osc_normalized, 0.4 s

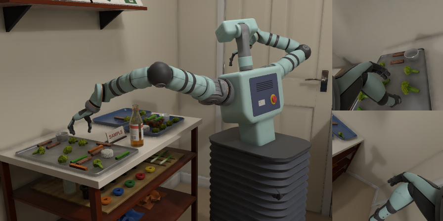R 354 -340 277, 0 0 -100, 100 0 0, 81, tips 13 -10 103, 18 89 104, 3 90 105. L 425 674 80, 19 -10 -98, -44 -90 0, 52, tips 12 -7 104, 20 -72 105, 6 -72 105. Base. Camera -819 1306 508, 72 -65 -25, -67 -74 -2

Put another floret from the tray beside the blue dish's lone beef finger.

[0.000, 0.000, 0.000, 0.000, 0.000, 0.000, -1.00, 0.000, 0.000, 0.000, 0.000, 0.000, 0.000, 0.000, 0.000, 0.000, 0.111, -0.055, -0.176, 0.000, 0.000, 0.000, -0.31, 0.000, 0.000, 0.000, 0.000, 0.000, 0.000, 0.000, 0.000, 0.000, 0.000, 0.000, 0.000]
